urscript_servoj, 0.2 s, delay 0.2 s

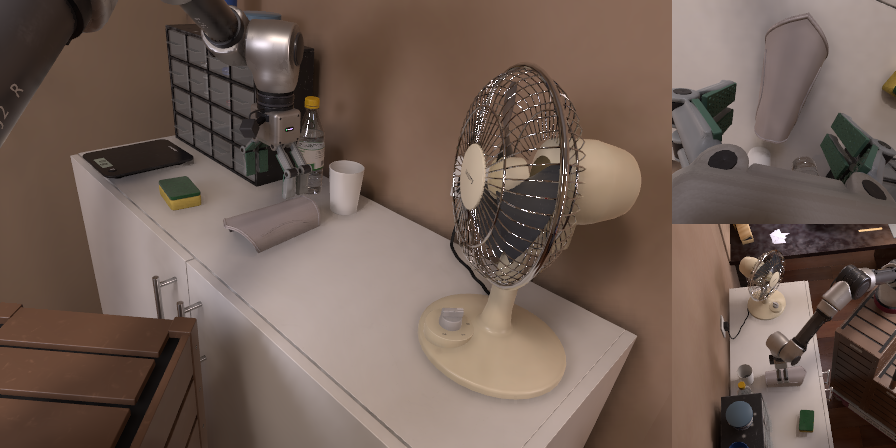R joints -82 49 71 0 61 37, 431 594 102, 0 -1 -100, -70 71 0, 112. Camera 554 -244 489, 0 87 -48, 100 4 7
servoj([-1.4236, 0.8479, 1.2410, -0.0033, 1.0566, 0.6495])
rq_move(0)

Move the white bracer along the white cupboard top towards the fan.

servoj([-1.4232, 0.8914, 1.2745, -0.0100, 0.9751, 0.6443])
